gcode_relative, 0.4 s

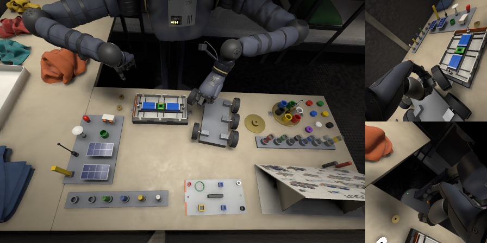R 271 -291 133, 0 0 -100, -98 19 0, 43, tips 15 18 124, 24 76 125, 7 76 125, -10 40 66, -21 39 59. L 476 25 139, -1 0 -100, -70 72 0, 18, tips 15 -31 124, 24 -64 125, 7 -63 125, -10 -43 56, -22 -42 51. Base. Camera 864 -182 744, -44 15 -89, 20 98 6

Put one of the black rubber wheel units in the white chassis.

T2 G91 G1 X-31.7 Y-33.0 Z2.1 A-0.4 B0.3 C-24.1 S3.1
